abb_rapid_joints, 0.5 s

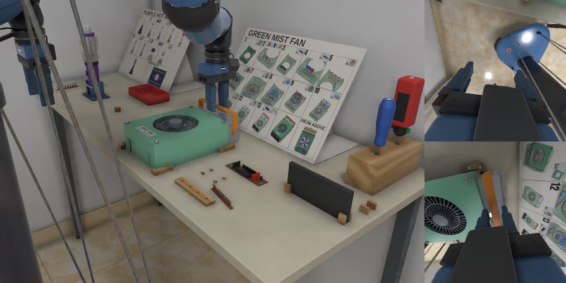R joints -12 23 61 0 -84 -46, 553 -113 92, 0 0 -100, 85 -52 0, 30. L joints 4 -26 127 0 -101 -35, 274 229 167, 0 0 -100, -52 -85 0, 94. Torso joints 805. Base. Camera -393 -468 451, 84 33 -42, 36 -93 0
T_ROB_R: MoveAbsJ [-12.3,22.5,61.0,-0.1,-83.6,-46.2], vmax, fine, tool0;
T_ROB_R: g_MoveTo 29.8;
T_ROB_L: MoveAbsJ [4.0,-25.7,126.8,0.1,-101.1,-35.2], vmax, fine, tool0;
T_ROB_L: g_MoveTo 94.0;
Set_torso [805.1];
Set_base [0.0,0.0,0.0];

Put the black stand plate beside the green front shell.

T_ROB_R: MoveAbsJ [-8.7,15.0,78.0,-0.1,-93.1,-49.9], vmax, fine, tool0;
T_ROB_L: MoveAbsJ [3.9,-25.8,126.8,0.1,-101.0,-35.1], vmax, fine, tool0;
Set_base [-0.1,0.0,0.0];
